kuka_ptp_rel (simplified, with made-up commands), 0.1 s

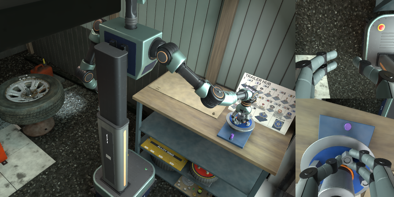R joints -1 61 69 64 -79 -125, 382 -642 975, 0 1 -100, -27 96 1, 6, tips 0 -10 143, 12 16 147, -12 11 146. L joints -32 8 72 0 -41 89, 104 330 659, -2 12 -99, -8 -99 -12, 30, tips 0 24 145, 12 -23 147, -12 -23 147. Torso joints 886. Base. Camera -916 -825 2028, 64 45 -62, 61 -79 6

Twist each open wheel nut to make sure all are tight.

R: GRIP(0.0)
L: GRIP(29.7)
